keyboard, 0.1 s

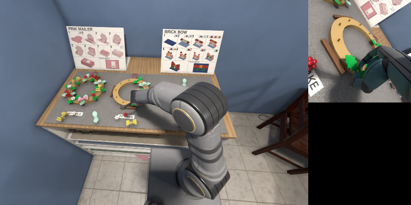R -106 594 415, 1 100 -1, -26 1 97, 6, tips 15 26 90, 15 52 91, 5 37 56. Base. Camera 1502, 0 81 58, 100 0 0

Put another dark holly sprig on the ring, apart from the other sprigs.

> a18 w6 q7 x3
